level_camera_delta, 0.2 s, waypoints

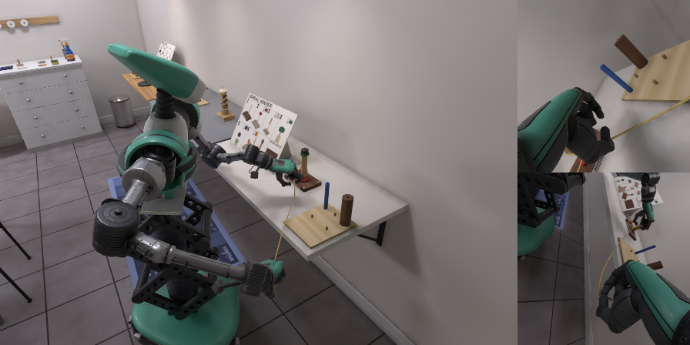R 7 781 641, 29 95 6, 1 -6 100, 0, tips 17 40 107, 19 53 109, 7 45 63, -10 43 56, -22 42 51. L 113 759 1146, 40 91 11, -91 38 19, 7, tips 18 -31 105, 18 -63 107, 6 -44 74, -10 -40 66, -21 -39 59. Base. Camera 840, -2 52 86, 100 4 0

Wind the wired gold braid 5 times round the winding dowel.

R496500485500500500500t501512492i503489492r500500500l501499501 L491490467490507508497t500497500i500504499m500500498r500499498l500500500
